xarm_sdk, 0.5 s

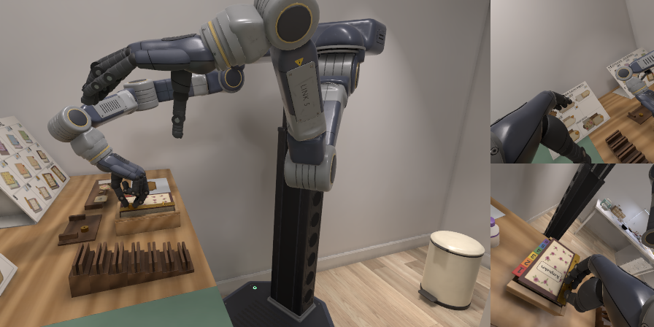R 503 -117 83, 1 -1 -100, -90 45 -1, 8, tips 14 34 124, 24 58 126, 5 57 125, -10 40 61, -21 40 55. L 599 179 337, 20 -45 -87, -73 52 -44, 96, tips 15 12 123, 21 -106 124, 4 -106 125, -13 -107 122, -28 -104 102. Base. Camera 781 568 371, -69 -67 -25, -70 71 2
right.set_servo_cartesian([503.3, -117.0, 82.6, -179.5, -0.1, -116.5])
right.set_gripper_position(72)
right.move_thumb(14.4, 34.3, 123.9)
right.move_index(24.5, 58.1, 125.7)
right.move_middle(5.3, 56.6, 124.8)
right.move_ring(-9.6, 39.8, 61.4)
right.move_little(-20.6, 39.6, 55.3)
left.set_servo_cartesian([599.5, 178.7, 337.5, -153.1, -13.2, -131.7])
left.set_gripper_position(850)
left.move_thumb(15.0, 12.0, 123.1)
left.move_index(21.1, -105.6, 124.2)
left.move_middle(4.0, -106.2, 125.3)
left.move_ring(-12.6, -106.9, 121.5)
left.move_little(-28.1, -104.4, 102.2)
base.move(0.0, 0.0, 0.0)

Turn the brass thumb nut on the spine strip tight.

right.set_servo_cartesian([503.3, -119.1, 83.4, -180.2, 0.4, -178.2])
right.set_gripper_position(0)
right.move_thumb(16.9, 50.3, 118.2)
right.move_index(22.0, 48.4, 122.6)
right.move_middle(5.3, 48.9, 121.4)
right.move_ring(-9.6, 40.2, 58.1)
right.move_little(-20.9, 40.1, 53.0)
left.set_servo_cartesian([598.9, 177.3, 337.9, -153.1, -13.1, -131.7])
base.move(-0.2, 0.1, 0.0)
